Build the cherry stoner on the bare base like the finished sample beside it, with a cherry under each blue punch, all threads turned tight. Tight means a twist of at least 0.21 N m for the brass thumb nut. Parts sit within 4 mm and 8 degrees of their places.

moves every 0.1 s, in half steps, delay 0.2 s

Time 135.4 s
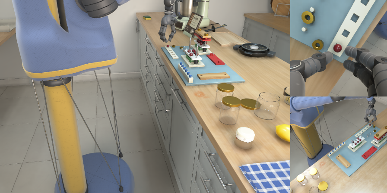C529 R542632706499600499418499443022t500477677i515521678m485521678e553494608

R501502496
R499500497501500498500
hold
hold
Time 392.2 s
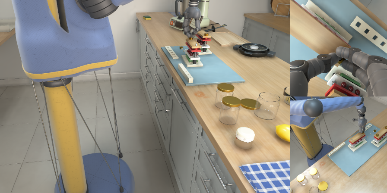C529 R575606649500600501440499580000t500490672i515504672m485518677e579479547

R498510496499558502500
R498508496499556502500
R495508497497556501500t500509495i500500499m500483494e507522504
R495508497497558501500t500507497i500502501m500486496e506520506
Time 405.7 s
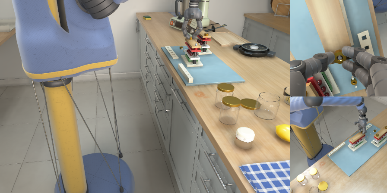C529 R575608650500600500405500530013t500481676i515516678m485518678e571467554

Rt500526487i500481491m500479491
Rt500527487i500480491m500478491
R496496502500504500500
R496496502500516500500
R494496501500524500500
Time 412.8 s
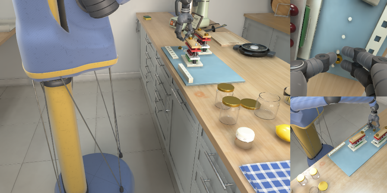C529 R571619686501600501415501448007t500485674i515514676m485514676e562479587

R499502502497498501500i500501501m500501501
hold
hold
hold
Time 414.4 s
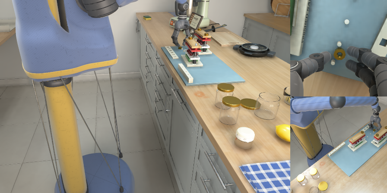C529 R567635699500600500408500462030t500473676i515526678m485526678e561500600

hold
hold
R497516501
R499530502
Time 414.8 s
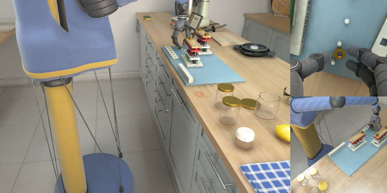C529 R567636700500600500408500462030t500473676i515526678m485526678e561500601

R499524502
hold
hold
hold
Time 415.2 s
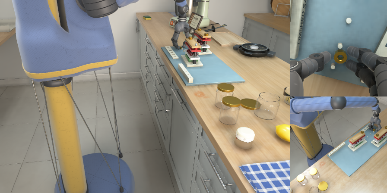C529 R567641700500600500408500462030t500473676i515526678m485526678e561503602

Rt500503500i500496500m500496500
Rt500504500i500495500m500495500
Rt500504500i500495500m500495500
Rt500504500i500495500m500495500
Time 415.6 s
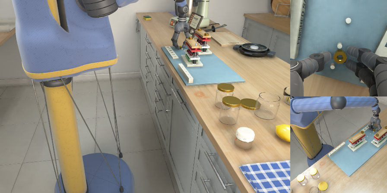C529 R567640700500600500408500462026t500475676i515523678m485523678e561503602

Rt500504500i500495500m500495500
Rt500499500i500499500m500499500
Rt500504499i500497499m500497499
Rt500508497i500494498m500494498
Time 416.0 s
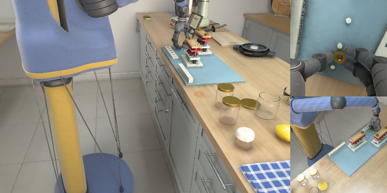C529 R567640700500600500408500462020t500478677i515519679m485520679e561503602

R498494499t500512496i500492497m500492497
R497478498
R497458498t500511496i500491497m500491497
R498432484500488500500
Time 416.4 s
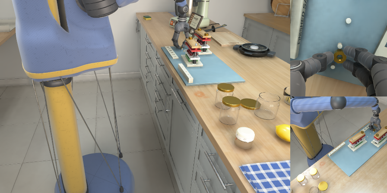C529 R567639700500600500408500462017t500479676i515519678m485519678e561502601

R501416465500470500500
R503410440500450500500e502408449
R507410421497432501500
R508418412497424501500
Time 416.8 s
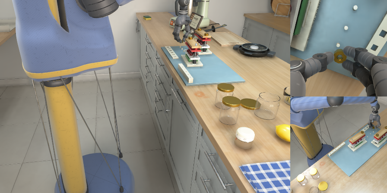C529 R568623693501600501418501443016t500480676i515518678m485518678e562486592

R509430413499422502500
R510440411499422502500
R508444412497422501500
R506450413497424501500e499446428
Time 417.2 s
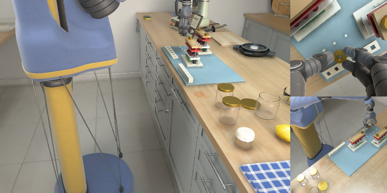C529 R570608676501600501457501410016t500480676i515518678m485518678e562470580

R505454415497424501500e504458424
R508460412497424501500e515474419
R508462415497424501500e514476421
R508468415497424501500e518488418
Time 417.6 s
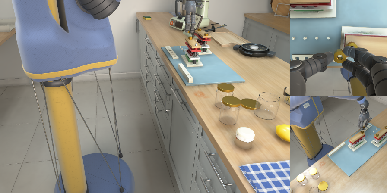C529 R572598656501600501514501401016t500480676i515518678m485518678e561456562

R507472416497422501500e513488418
R506480413497422501500e520502415
R507488416497424501500e521508416
R508504415497424501500e529524416
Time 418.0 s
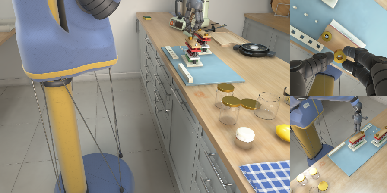C529 R574592637500600501567500426016t500480676i515518678m485518678e564451542

R507520421498428499500e522524430
R502542442497446501500
R499552468497468501500
R500542488498486499500
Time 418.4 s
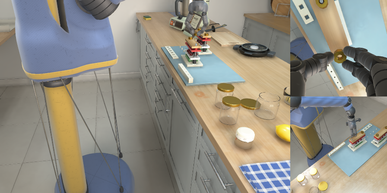C529 R576595619500600501596500472016t500480676i515518678m485518678e569454523

R498520499
R496504499500500500500
R496498499
hold
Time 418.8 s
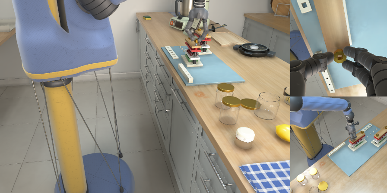C529 R577603616500600500598500481016t500480676i515518678m485518678e572458522

hold
hold
hold
R495496504
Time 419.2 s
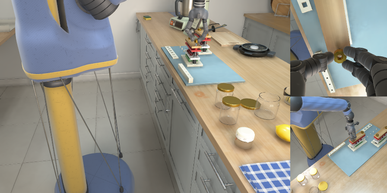C529 R577603616500600500598500481016t500480676i515518678m485518678e572458522

R495496504
hold
hold
R497504501
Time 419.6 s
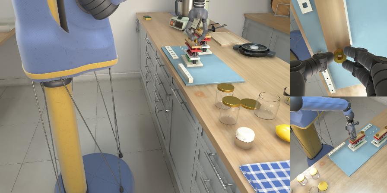C529 R576602616500600500598500481016t500480676i515518678m485518678e572458523

R497508501
R497510501
R497510501
R497510501
R496508502
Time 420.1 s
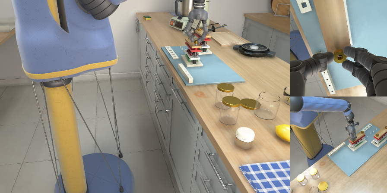C529 R576605616500600500598500481016t500480676i515518678m485518678e573459523

R496504502500506500500
R496500502500514500500e517526489
R496498502501530498500e525542480
R498498503501550498500
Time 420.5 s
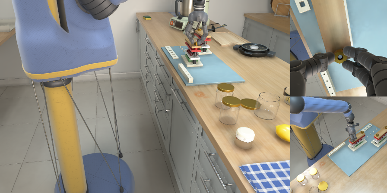C529 R576607616500600500598500478015t500481675i515518678m485519678e574462523

R498498503500572500500
R498498503500588500500
R499498502500594500500
R499498502500594500500e514526490
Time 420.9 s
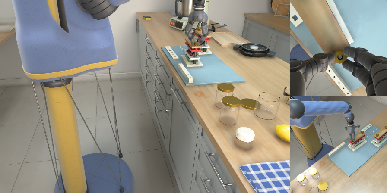C529 R577607616500600500579500439015t500481675i515518678m485519678e578469520

R499498502500594500500
R500498500501596498500
R498498499501594498500e511526490
R498498499500596500500
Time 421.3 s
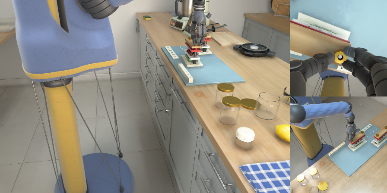C529 R577607617500600500519500402015t500481675i515518678m485519678e581475517

R500498500500596500500e510524495
R498498499500592500500
R497498501500588500500e507514497
R498498499500588500500e502504501
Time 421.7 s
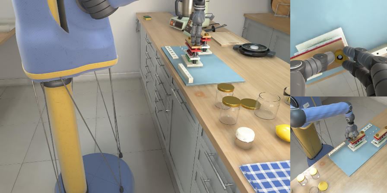C529 R578607616500600500449500414015t500481675i515517678m485518678e583479516

R498498499500592500500
R497498501500594500500e509522494
R496498499500594500500
R496498499500596500500e510524492
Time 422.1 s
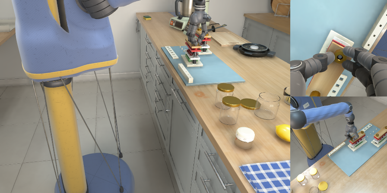C529 R578607616500600500406500466015t500481675i515518678m485518678e584481515

R496498499502596501500
R496498499502594501500e507524493
R496498499500594500500
R494498501500596500500
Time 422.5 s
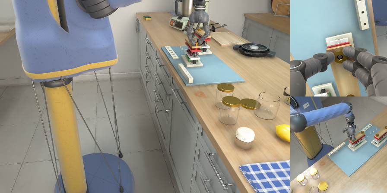C529 R578607615500600500407500537015t500481675i515517678m485518678e585486513

R494498501502596501500e507524493
R494498501502596501500
R494498501500594500500
R494498501500594500500e507522497
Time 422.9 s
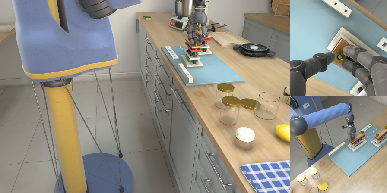C529 R578607615500600500456500590015t500481675i515517678m485518678e587490512

R493498503500596500500
R493498503503596499500e504518493
R493498503503594499500
R493498503500590500500e504510498
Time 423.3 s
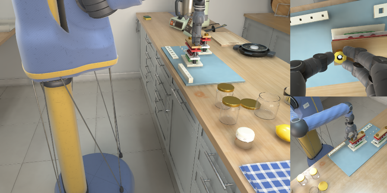C529 R577607615500600500526500596015t500481675i515517678m485518678e588494512

R495498504500574500500i500492497m500491496e495480504
R495498504500554500500e490462505
R496496502500528500500
hold
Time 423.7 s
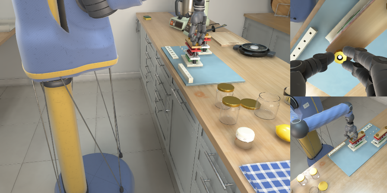C529 R577607615500600500574500567015t500481675i515517678m485518678e588493513

R496498502
hold
Rt500506498i500495498m500494498e498496499
R496498502501498498500t500501500i500499500m500499500e496488499
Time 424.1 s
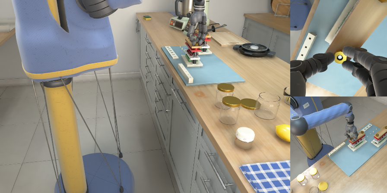C529 R577607615500600500582500558015t500481675i515517678m485518678e587490513

R499498502501492498500t500499500i500501500m500501500e493480500
R499498502500480500500t500498500i500502500m500502500e491472503
R499496502500462500500t500497500i500504500m500504500
R498496499500434500500t500497500e494484498
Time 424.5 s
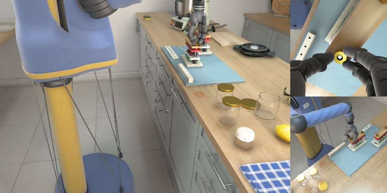C529 R577607616500600500577500563018t500478676i515519678m485520678e585484514

R498496499500414500500m500503500
R498496499500410500500e493482500
R498498499498412499500i500503500
R499496502498412499500m500501500e502504501
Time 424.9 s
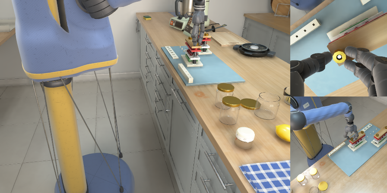C529 R577607615500600500530500596025t500476676i515522678m485523678e583480515

R499498502500408500500t500499501
R500500500500406500500e496490502
R499496502498406499500
R498494503498406499500t500499500e492480509
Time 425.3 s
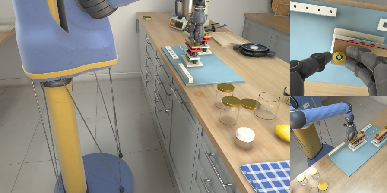C529 R578607615500600500461500592027t500475677i515524678m485524678e582478515

R497498501498406499500
R496498502500406500500e491482506
R499498502500406500500
R499496502500406500500e490480508
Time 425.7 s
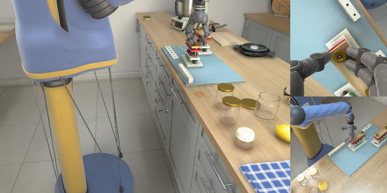C529 R578607615500600500414500552028t500474677i515524678m485524678e581474517

R499496502498404499500
R495496504498406499500e490480512
R496498502500406500500
R496498502500406500500e489480510
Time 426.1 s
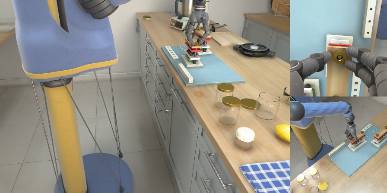C529 R578607616500600500402500482028t500474677i515524678m485524678e578469519

R497498501498406499500
R496496502500406500500e487478513
R496496502500404500500
R496498502500402500500
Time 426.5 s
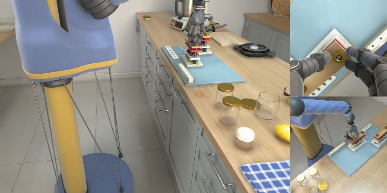C529 R578607616500600500438500421028t500474677i515524678m485524678e575464522

R496498502500402500500e485478516
R496496502498402499500
R493496500498402499500
R494498501500400500500e486478515
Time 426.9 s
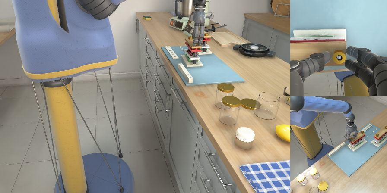C529 R577607616500600500518500402028t500474677i515524678m485524678e570456526

R496498499500400500500
R496498499500402500500
R496496499500402500500e481478518
R496496499498402499500
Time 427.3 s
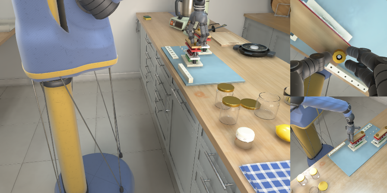C529 R577607616500600500581500441028t500474677i515524678m485524678e567451530

R497498501498414499500e495496508
R497500501500432500500e520526484
R498500499500456500500e526532479
hold
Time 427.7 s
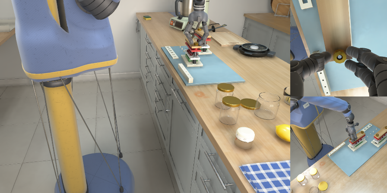C529 R577607616500600500600500496028t500474677i515524678m485524678e564448533

hold
R493498503500500500500
hold
hold
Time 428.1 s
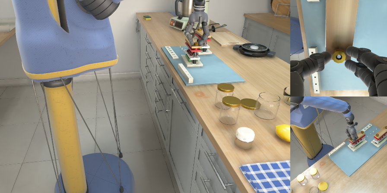C529 R577607616500600500600500509028t500474677i515524678m485524678e566451530

hold
hold
R498498499
hold
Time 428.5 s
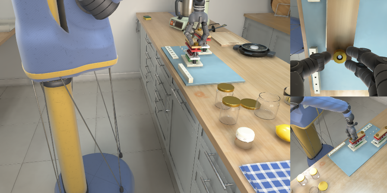C529 R577607616500600500600500509028t500474677i515524678m485524678e566451529

hold
Rt500501500i500499500m500499500
R498496503500502500500t500509500i500490500m500491500e510514495
R498496503500506500500t500502499i500498499m500498499e519526489
R496498502500520500500t500507498i500494498m500495498e534546474
